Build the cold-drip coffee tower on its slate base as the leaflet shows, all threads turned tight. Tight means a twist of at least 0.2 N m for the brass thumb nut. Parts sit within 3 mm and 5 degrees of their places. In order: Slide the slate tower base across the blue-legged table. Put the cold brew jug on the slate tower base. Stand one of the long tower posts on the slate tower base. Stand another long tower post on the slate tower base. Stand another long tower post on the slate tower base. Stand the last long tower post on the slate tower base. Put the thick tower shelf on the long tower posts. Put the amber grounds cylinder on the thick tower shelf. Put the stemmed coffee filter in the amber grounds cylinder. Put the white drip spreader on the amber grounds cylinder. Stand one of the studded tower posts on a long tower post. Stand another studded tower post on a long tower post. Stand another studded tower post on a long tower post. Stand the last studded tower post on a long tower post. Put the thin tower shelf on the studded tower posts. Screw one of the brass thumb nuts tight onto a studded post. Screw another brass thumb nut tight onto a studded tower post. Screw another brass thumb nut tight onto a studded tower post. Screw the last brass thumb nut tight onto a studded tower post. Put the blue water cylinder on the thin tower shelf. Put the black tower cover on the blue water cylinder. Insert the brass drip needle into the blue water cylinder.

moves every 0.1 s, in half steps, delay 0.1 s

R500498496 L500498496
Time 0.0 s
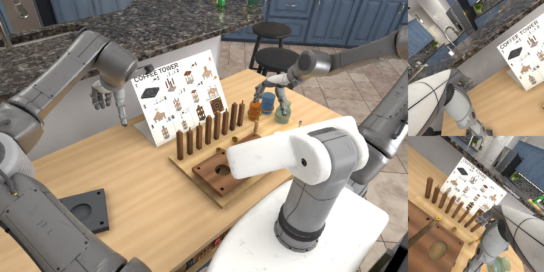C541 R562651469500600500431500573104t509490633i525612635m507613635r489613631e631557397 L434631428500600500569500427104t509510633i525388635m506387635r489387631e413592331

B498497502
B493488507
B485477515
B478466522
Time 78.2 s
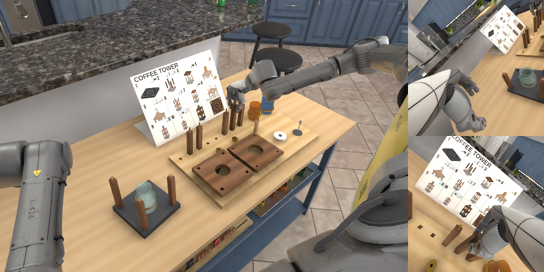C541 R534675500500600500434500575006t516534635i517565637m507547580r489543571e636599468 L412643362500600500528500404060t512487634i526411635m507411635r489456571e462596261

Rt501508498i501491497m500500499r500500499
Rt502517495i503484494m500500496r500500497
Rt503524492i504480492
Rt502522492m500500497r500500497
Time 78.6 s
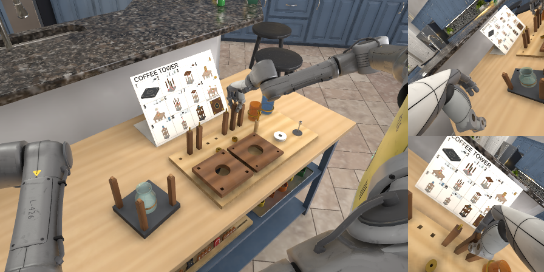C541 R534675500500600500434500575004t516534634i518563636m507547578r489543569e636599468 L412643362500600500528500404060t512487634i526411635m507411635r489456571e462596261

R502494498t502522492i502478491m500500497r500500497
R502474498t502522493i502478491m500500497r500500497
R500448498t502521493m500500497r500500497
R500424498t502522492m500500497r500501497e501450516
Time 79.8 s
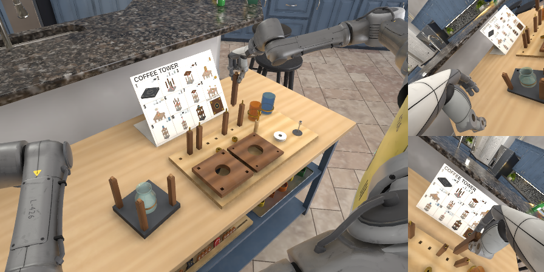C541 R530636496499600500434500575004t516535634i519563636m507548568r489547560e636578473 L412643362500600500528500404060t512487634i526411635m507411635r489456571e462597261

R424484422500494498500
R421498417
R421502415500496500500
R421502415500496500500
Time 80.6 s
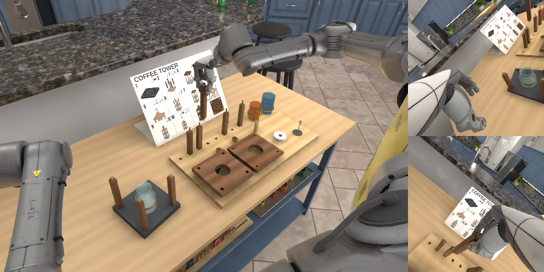C541 R497634463500600500430500571004t516535634i519563636m507548568r489547560e599591470 L412643362500600500528500404060t512487634i526411635m507411635r489456571e462596261

R423500417500494500500t505522492e399520465
R423500417e401516461
R423502417500496502500e405512457
R423502417500494502500t506522492
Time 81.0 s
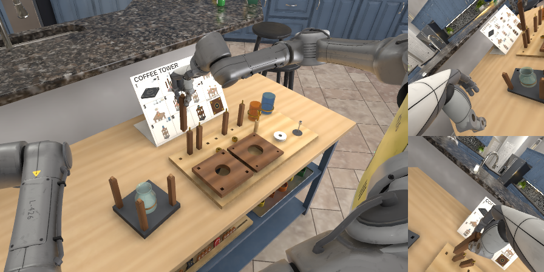C541 R480635445500600500428501569004t516536634i519563636m507548568r489547560e578594463 L412644362500600500528500404060t512487634i526411635m507411635r489456571e462596261

R425500420t506522492
R425504418502496502500t506522492
R427512420502494502500t506522492
R434538430t506521492e432514438
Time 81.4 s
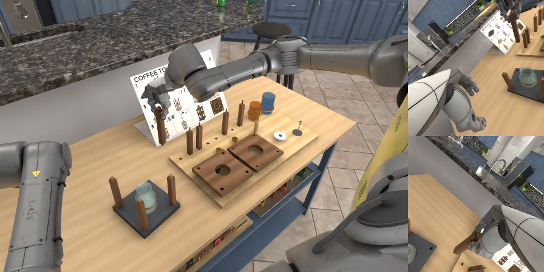C541 R461636426500600500425500566004t516536634i519564636m507548568r489547560e560596450 L412644361500600500528500404060t512487634i526411635m507411635r489456571e462596261

R448566446t506522492e450524442
R471590469t507522492e477542455
R492604488t507522492e499552468
R504600500t507522492
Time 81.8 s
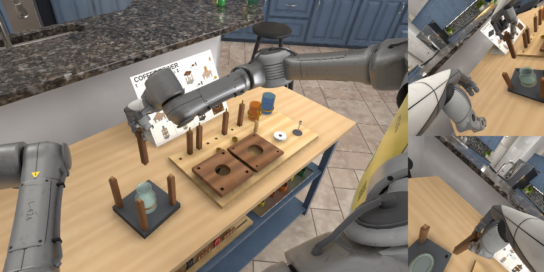C541 R453651418501600500424500565004t516536634i519564636m507548568r489547560e553603441 L411644361500600500528500404060t512487634i526411635m507411635r489456571e462597261

R506586502t507522492
R506564504t507522492
R504544502t507522492
R504522502t508522492
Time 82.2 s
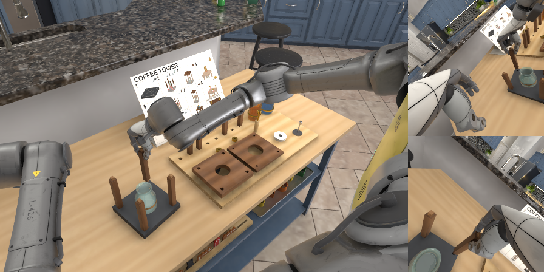C541 R453667418500600500424500565004t516536634i519564636m507548568r489547560e555610437 L412643361500600500528500404060t512487634i526411635m507411635r489456571e462596261

Rt508522492
Rt508522492
Rt508522492
Rt508522492
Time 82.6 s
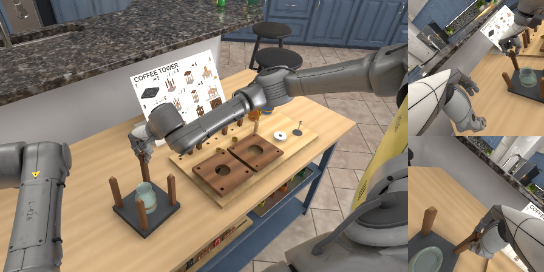C541 R453669418500600500424500565004t516536634i519564636m507548568r489547560e555611437 L412644361500600500528500404060t512487634i526411635m507411635r489456571e462596261

Rt508522492
R504498502t509522492
R506498502t509522492
R506498502t509522492
Rt509522492
Rt509522492
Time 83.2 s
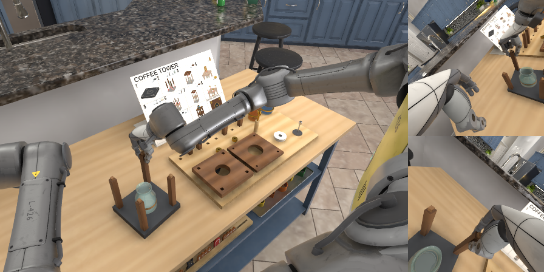C541 R453670419500600500424500565004t516536634i519564636m507548568r489547560e555611437 L412644361500600500528500404060t512487634i526411635m507411635r489456571e462596261

Rt509522492
Rt510522492
Rt510522492
Rt510522492
Rt510522492
Rt510522492
Rt510522492
Rt511522492
R504500500500502500500t511522492
R506502500500508502500t511522492
R506504500502514502500t511522492
R506506500504516502500t511522492
R504506500502512502500t511522492
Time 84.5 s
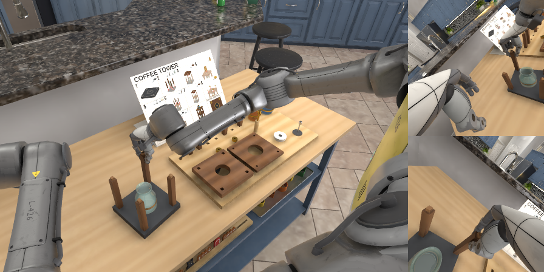C541 R453670419499600501429498570004t516536634i519564636m507548568r489547560e555613435 L412644361500600500528500404060t512487634i526411635m507411635r489456571e462596261

R504506500502508500500t511522492
R504506500t511522492
R504506500t511522492e494496496
R504508500t511522492
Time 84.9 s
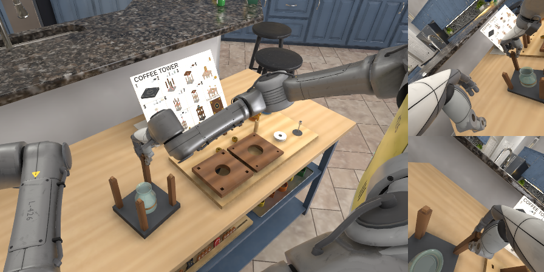C541 R454672419499600502433497574004t516536634i519564636m507548568r489547560e554613434 L412644361500600500528500404060t512487634i526411635m507411635r489456571e462596261

R504508500t511522492
R504508500t511522492
R502506500t511522492
R502504500t511522492
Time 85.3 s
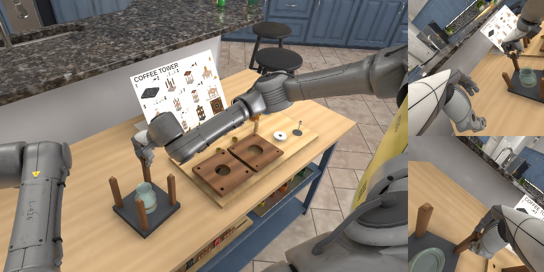C541 R454674419499600503432497574004t516536634i519564636m507548568r489547560e554614433 L412643361500600500528500404060t512487634i526411635m507411635r489456571e462596261

R504504500t511522492
Rt511522492
Rt511522492
Rt511522492
R504502500t506511497i500489496
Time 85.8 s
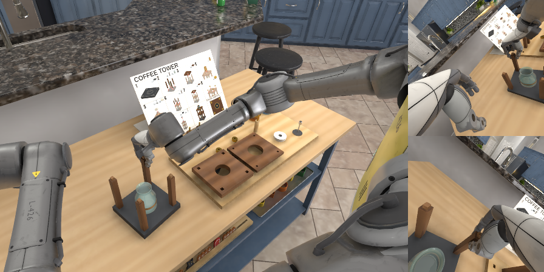C541 R454674419499600503432497574004t516536634i519564636m507548568r489547560e554614433 L412644361500600500528500404060t512487634i526411635m507411635r489456571e462596261

R504498500t500501500i500499500
R502496500t500499500i501500500
Ri501500500
R504496500t500500499i500500499
